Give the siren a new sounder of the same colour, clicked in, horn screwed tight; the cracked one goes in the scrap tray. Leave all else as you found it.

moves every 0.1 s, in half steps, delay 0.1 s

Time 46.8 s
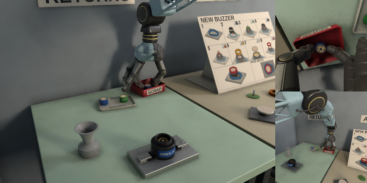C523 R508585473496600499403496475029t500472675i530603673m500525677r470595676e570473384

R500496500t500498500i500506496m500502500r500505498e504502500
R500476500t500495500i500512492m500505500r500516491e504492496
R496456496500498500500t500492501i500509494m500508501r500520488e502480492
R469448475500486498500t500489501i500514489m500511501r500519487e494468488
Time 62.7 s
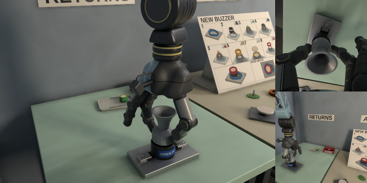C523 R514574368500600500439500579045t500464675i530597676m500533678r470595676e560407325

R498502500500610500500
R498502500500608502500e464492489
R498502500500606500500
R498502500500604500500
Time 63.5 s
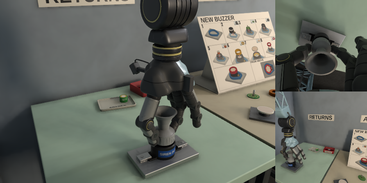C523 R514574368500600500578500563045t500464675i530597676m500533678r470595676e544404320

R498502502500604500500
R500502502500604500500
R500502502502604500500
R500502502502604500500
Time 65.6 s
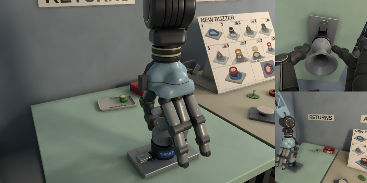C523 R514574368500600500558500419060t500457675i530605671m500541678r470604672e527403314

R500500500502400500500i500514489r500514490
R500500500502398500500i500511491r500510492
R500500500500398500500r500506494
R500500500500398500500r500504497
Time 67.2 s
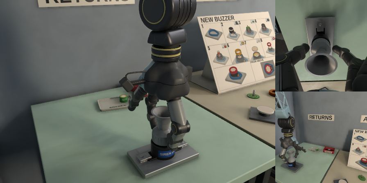C523 R514574368500600500452500588062t500456675i530625657m500542678r470624657e552405323

R500500500500394500500
R500500500500394498500
R500500500500394498500e551518521
R500500500500396500500
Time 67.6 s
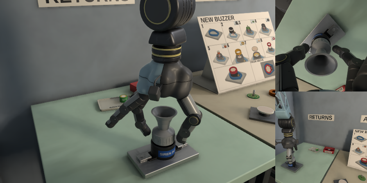C523 R514574368500600500404500528062t500456675i530625657m500542678r470624657e561408326

R502500500500408500500
R500500500500444500500
hold
hold
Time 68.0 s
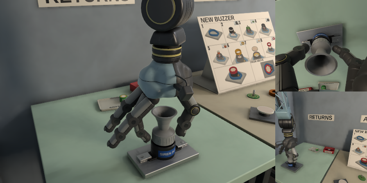C523 R514574368500600500403500474062t500456675i530625657m500542678r470624657e570411330

hold
R500500500500500500500t500503500m500496500
Rt500507500m500493500
Rt500510500m500490500
R500500500500508500500t500502500m500496499
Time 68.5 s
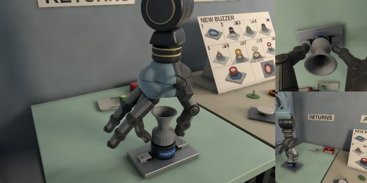C523 R514574368500600500403500474057t500458675i530625657m500539678r470624657e570411330

R500502500500544500500t500511498i500495504m500482496r500497503
R500502500500582500500t500521494i500493506m500467488r500494505
R500500500500602500500t500529491i500492506m500457482r500493506
R502500500500606500500i500492506r500492506e458486483
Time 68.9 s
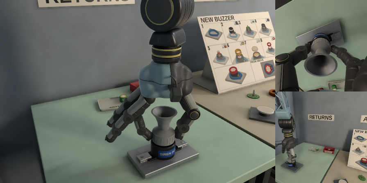C523 R514574368500600500400500505047t500463675i530621660m500533677r470622659e565409328

R500500500500606502500t500530490i500492506m500457482r500492506
R500500500500604502500i500492505r500492506
R500500500500604500500i500492505r500492505
R500500500500606500500i500492505r500492505
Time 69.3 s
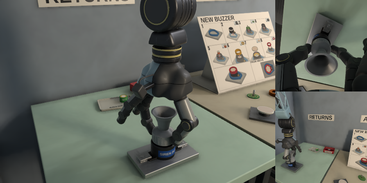C523 R514575368500600500432500574046t500464675i530611667m500533677r470612666e556407325

R500500500500606502500i500492505r500492505
R500500500500604502500i500492504r500492505
R500500500500604500500i500492504r500491504
R500500500500604500500i500493503r500494503e468496491
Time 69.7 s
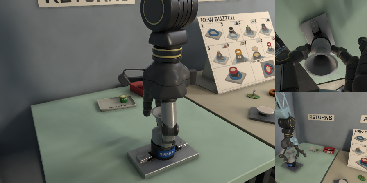C523 R514575368500600500504500600046t500464675i530601673m500533677r470603673e547405322

R500500500500604500500r500495502
R500500500500604500500
R498500500500604500500
R500500500500606500500
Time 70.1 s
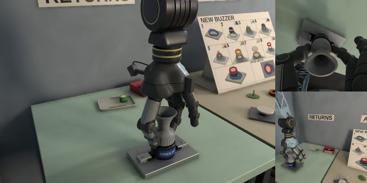C523 R514575368500600500573500569046t500464675i530595676m500533677r470596676e540404319

R500500500500606500500
R500502500500604500500e474500493
R500500500500604500500
R500500500500604502500
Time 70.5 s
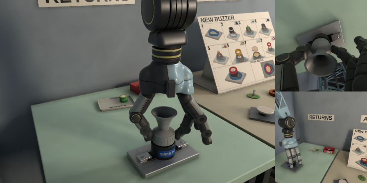C523 R514575368500600500600500498046t500464675i530595676m500534677r470595676e533404317

R500502500500604502500
R500500500500604500500
R500500502500600500500
R500500502500566500500
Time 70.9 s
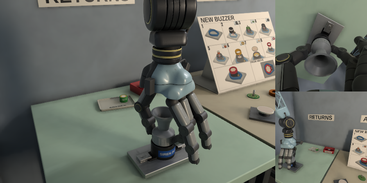C523 R514575368500600500570500428046t500464675i530595676m500533677r470595676e527404315

R500500500500526500500
hold
hold
Rt500523493m500464487
Rt500509498m500485497
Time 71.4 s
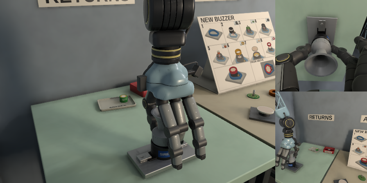C523 R514575368500600499546499411046t500464675i530595676m500534677r470595676e523404314

Rt500499500m500500501
Rm500501500e494500498
hold
R500502500502498500500t500499500e488502496
R502500500502488500500t500498500i500502499m500502500r500502499e488502496
R500500500500472500500t500494500i500510495m500505500r500510495
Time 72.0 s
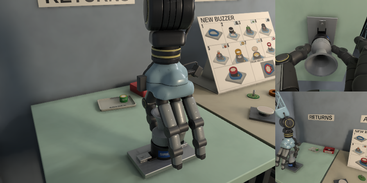C523 R514575368500600500546500411051t500462675i530595676m500536678r470595676e522404313

R500500500500442500500t500494500i500519490m500506500r500519489
R500500500500412500500t500496500i500518490m500504500r500520488
R500500500500396500500i500515490r500517488
R500500500500394500500i500512491r500511492
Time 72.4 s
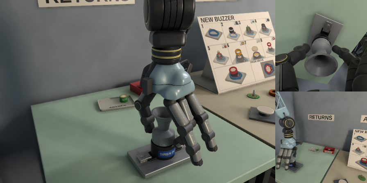C523 R514575368500600500577500437061t500457675i530611667m500541678r470612667e524404314

R500500500500394500500i500509493r500507494
R500498500500394500500t500500501r500504497
R500500500500394500500i500502498r500502498
R500500500500396500500
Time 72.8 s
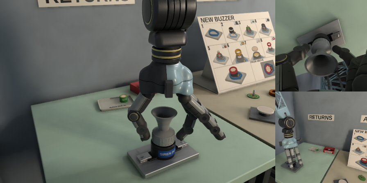C523 R514575368500600500599500511061t500456675i530624658m500541678r470623658e531404316

R500500500500396500500i500501499
R500500500500394500500i500503497r500503497e538502511
R502500500500394500500r500503497
R502498500500396500500r500505496
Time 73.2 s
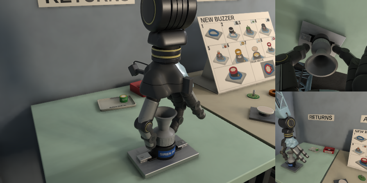C523 R514575368500600500563500578061t500456676i530622659m500541678r470621660e537404319

R500498500500396500500
R500500500500396500500r500503497
R500500500500394500500
R500500500500394500500e540506515
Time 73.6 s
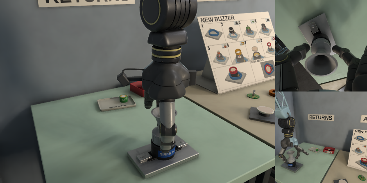C523 R514575368500600500490500599061t500456676i530622659m500541678r470625657e544404321

R500500500500396500500
R502500500500396500500
R500500500500396500500
R500500500500394500500e545512519
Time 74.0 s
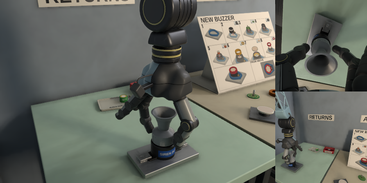C523 R514575368500600500422500563061t500456676i530622659m500541678r470625657e552406324

R500502500500394500500
R502500500500396500500
R500500500500396500500e551518519
R500500500502396500500
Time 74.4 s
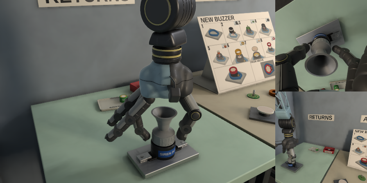C523 R514575368500600500401500490061t500456676i530622659m500541678r470625657e562408327

R500502500502396500500
R500500500500396498500e557526525
R500500500500398498500
R500500502500400500500
